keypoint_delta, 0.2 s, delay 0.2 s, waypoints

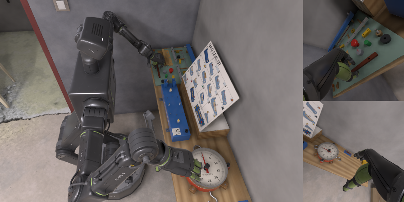R 96 666 258, 0 100 0, 100 0 5, 96, tips 15 -12 123, 21 106 124, 4 106 125, -13 107 122, -28 104 102. L 74 1073 1153, -4 97 25, -99 0 -16, 12, tips 15 -28 125, 15 -66 126, 6 -43 74, -9 -40 66, -21 -39 59. Base. Camera 1095, 2 79 62, 100 -3 0

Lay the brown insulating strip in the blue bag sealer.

R500500500500500501500500500 L499509500505500501496500500t501499499i500500500m500500500r500500499l500500500 B501500500
